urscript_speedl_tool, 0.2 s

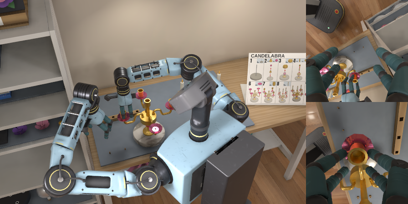R -155 1068 1083, 2 100 1, -18 -1 98, 35, tips 19 -25 131, 19 26 132, -19 24 131, -19 -24 131. L -243 925 838, 3 99 10, -97 0 24, 65, tips 18 40 131, 19 -41 131, -19 -40 131, -19 40 131. Base. Camera 1285, -2 68 73, 100 3 0

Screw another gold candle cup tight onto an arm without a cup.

speedl(in_tool([0.007, 0.040, 0.001, 0.02, 0.00, -2.09]), a=5) # right
rq_move(177) # right
set_thumb([0.000, 0.000, 0.000]) # right
set_index([0.000, 0.000, 0.000]) # right
set_middle([0.000, 0.000, 0.000]) # right
set_ring([0.000, 0.000, 0.000]) # right
speedl(in_tool([0.000, 0.000, 0.000, 0.00, 0.00, 0.00]), a=5) # left
rq_move(106) # left
set_thumb([0.000, 0.000, 0.000]) # left
set_index([0.000, 0.000, 0.000]) # left
set_middle([0.000, 0.000, 0.000]) # left
set_ring([0.000, 0.000, 0.000]) # left
set_base([0.000, 0.000, 0.00])
